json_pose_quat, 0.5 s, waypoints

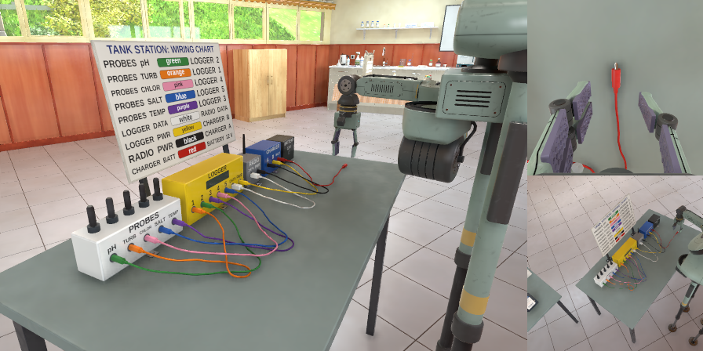R 534 -452 68, 0 0 -100, -100 5 0, 56. Base. Camera 199 833 436, 44 -83 -34, -88 -47 0
{"arm": {"position": [0.534, -0.452, 0.068], "rotation": [0.003, -0.691, 0.723, -0.001], "gripper": 0.056}, "base": [0.000, 0.000, 0.000]}

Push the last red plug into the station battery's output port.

{"arm": {"position": [0.533, -0.453, 0.062], "rotation": [-0.002, -0.688, 0.725, 0.000], "gripper": 0.030}}
